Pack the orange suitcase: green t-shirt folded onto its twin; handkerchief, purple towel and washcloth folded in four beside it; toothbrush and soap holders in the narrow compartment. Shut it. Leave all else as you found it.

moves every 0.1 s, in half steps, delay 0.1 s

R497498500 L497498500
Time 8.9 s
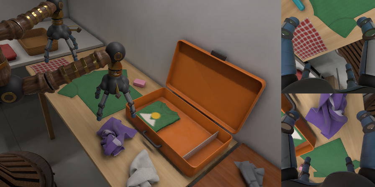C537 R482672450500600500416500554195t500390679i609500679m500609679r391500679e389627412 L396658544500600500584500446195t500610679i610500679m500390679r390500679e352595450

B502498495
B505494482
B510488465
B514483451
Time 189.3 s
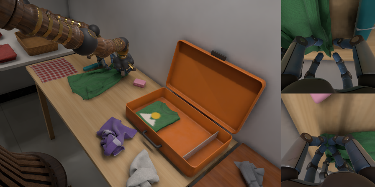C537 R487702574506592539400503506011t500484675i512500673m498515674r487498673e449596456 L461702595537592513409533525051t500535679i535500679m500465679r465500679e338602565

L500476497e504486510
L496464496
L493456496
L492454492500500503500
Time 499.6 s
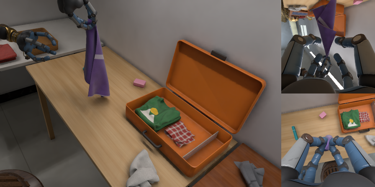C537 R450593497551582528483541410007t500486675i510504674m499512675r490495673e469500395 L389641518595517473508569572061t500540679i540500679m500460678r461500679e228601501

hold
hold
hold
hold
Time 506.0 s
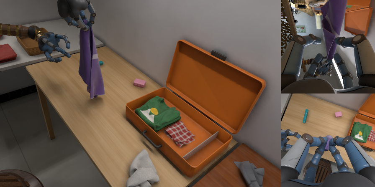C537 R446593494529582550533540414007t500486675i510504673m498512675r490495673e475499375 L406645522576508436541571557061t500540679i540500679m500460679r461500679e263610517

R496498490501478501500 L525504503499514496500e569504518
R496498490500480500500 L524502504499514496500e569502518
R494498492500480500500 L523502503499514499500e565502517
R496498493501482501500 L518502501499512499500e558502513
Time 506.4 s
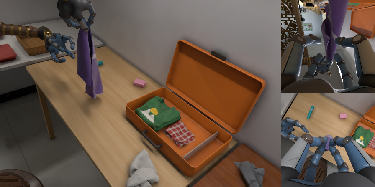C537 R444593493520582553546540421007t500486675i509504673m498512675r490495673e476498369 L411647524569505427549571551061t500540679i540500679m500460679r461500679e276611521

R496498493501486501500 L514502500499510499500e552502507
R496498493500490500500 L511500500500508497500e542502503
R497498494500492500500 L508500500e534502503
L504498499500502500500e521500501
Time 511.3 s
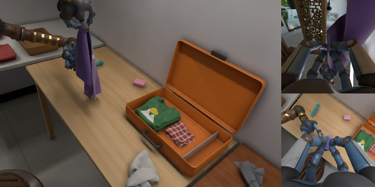C537 R443593492514582556554541426007t500486675i509504673m498512675r490495673e477498365 L428645498532490406567573515015t500519675i515500674m500485675r485501675e320612519

Lt500504504i507500505m499494504r491498504
Lt500498499i497500499m499504499r504499499
Lt500491495i487500493m499513493r513499493
Lt500500501i501500501m500499501r498500501
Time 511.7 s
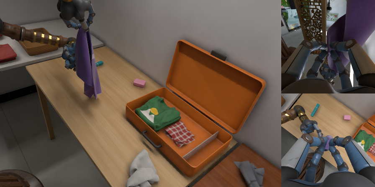C537 R443593492514582556554541426007t500486675i509504673m498512675r490495673e477498365 L428645498532490406567573515018t500520677i518500677m500482677r481500676e320612519

Lt500497499i496500498m499505497r504499497
Lt500490495i485501491m498516490r515498491
Lt500482489i475500483m499525483r525499484
Li478501485
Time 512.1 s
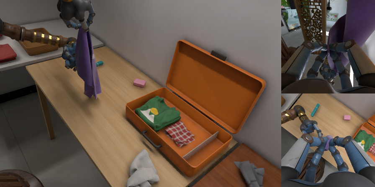C537 R443593492514582556554541426007t500486675i509504673m498512675r490495673e477498365 L428645498532490406567573515008t500515675i512499674m502487674r486502674e320612519

hold
Li478502486
Lm497523485
hold
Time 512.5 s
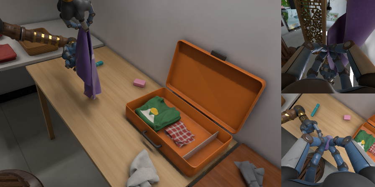C537 R443593492514582556554541426007t500486675i509504673m498512675r490495673e477498365 L428645498532490406567573515005t500512674i511498674m503488674r488503673e320612519

hold
Li478501485
hold
Lm498523484
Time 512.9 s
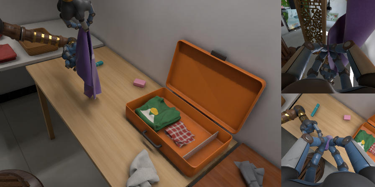C537 R443593492514582556554541426007t500486675i509504673m498512675r490495673e477498365 L428645498532490406567573515005t500513674i511499674m502488675r488504674e320612519

hold
hold
Lt500486491
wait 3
Lr521496486
R499498496500502500500
R499500493500508506500 L493496501504498501500
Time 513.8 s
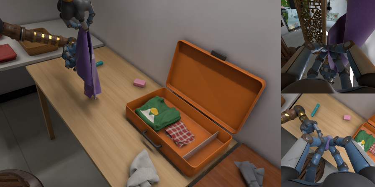C537 R444593492514582556554541426007t500486675i509504673m498512675r490495673e477498365 L428645498532490406567573515005t500513674i511499674m502488675r488504674e320612519

R499500493500514511500 L489492506508496503500
R499502490499516513500 L486490509510496504500
R499502487499518513500 L484490507510496504500
R500502489497520514500 L484490507511496506500
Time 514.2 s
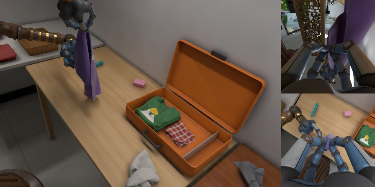C537 R444593490513583554542544421007t500486675i509504673m498512675r490495673e477499364 L426644500535496406564574521005t500513674i511499674m502488675r488504674e314612520

R500504489499520516500 L484490507511496506500
R499504490499520516500 L484488510513496504500
R500504489497522517500 L486486509513496504500e470486518
R501504487499524518500 L486484509514494506500e470484518
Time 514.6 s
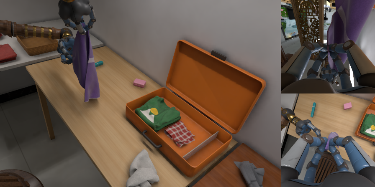C537 R444595488511586550523547415007t500486675i509504673m498512675r490495673e478502363 L423642502538506408561574530005t500513675i511499674m502488675r488504674e306612522

R500504486499524518500 L484484510514494506500e470486516
R500504486499524518500 L484482507514496506500
R500504486499526518500 L484484507514496506500
R500504486497526520500 L486482509514494506500
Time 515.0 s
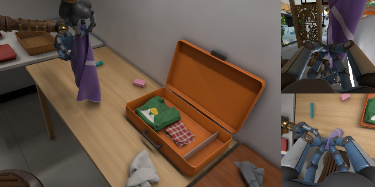C537 R444596486508588548499548412006t500486675i510504673m498512675r490495673e480506361 L420640504541518410556572540005t500513675i511499674m502488675r489504674e297609526

R500506486497526520500 L487480507516494507500
R501506484497528520500 L486478506516494507500
R501506484497528520500 L486478506517494506500
R501506484499528521500e506518489 L486478506517494506500e476472521
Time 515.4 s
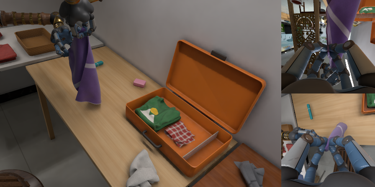C537 R444598483504589544473544414006t500486675i510503673m499512675r490495673e481510358 L417636507544531415550570551005t500513675i511499674m502488675r489504674e290605529

R501504484499528521500 L487476504514494506500e477468523
R501504484499528521500 L489476506514494506500e480472520
R501506484499528521500 L490476504517494506500
R501506484499528521500 L489474503516494507500
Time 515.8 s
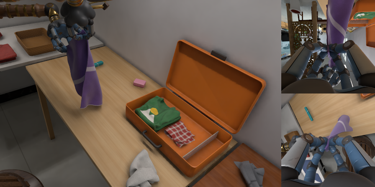C537 R444599480499590543448536422006t500486675i510503673m499512675r490495673e482514354 L415632509546543422545565562005t500513675i511499674m502488675r489504674e283599533

R501506484497528523500 L490474501516494507500
R501506484496528521500 L490474501517494506500
R501506484497528520500e503518486 L493474501517494506500
R500506486499526521500e503518480 L493474501516496507500
